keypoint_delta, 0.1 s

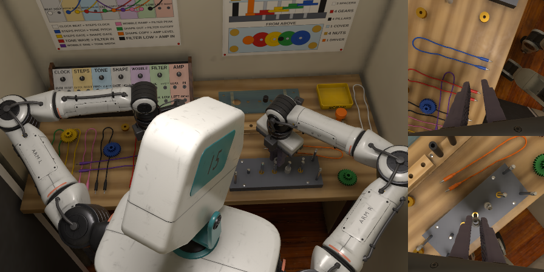R 186 1078 661, 8 99 7, 68 0 -74, 16. L -165 1030 650, 0 100 0, 46 0 -89, 23. Base. Camera 1178, -2 82 57, 100 3 0

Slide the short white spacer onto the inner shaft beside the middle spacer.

R499504501512500487490500511 L500500500 B500500500
